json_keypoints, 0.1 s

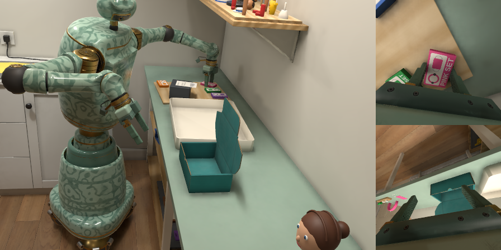R 425 -423 170, 58 3 -81, -17 98 -9, 110. L 465 616 25, 1 -1 -100, 30 95 0, 55. Base. Camera 817 -1500 784, -19 88 -44, 96 26 10
{"right": {"points": [354.8, -427.0, 267.7, 435.8, -487.2, 175.8, 413.6, -359.6, 164.6]}, "left": {"points": [463.8, 617.1, 145.2, 476.2, 652.2, 25.1, 453.9, 580.6, 25.2]}, "base": [0.0, 0.0, 0.000]}

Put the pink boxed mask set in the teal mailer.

{"right": {"points": [354.9, -426.7, 267.7, 435.7, -487.0, 175.7, 413.5, -359.4, 164.4]}, "left": {"points": [463.2, 616.9, 163.6, 475.2, 650.6, 43.6, 453.7, 581.9, 43.7]}, "base": [0.0, -0.1, 0.000]}
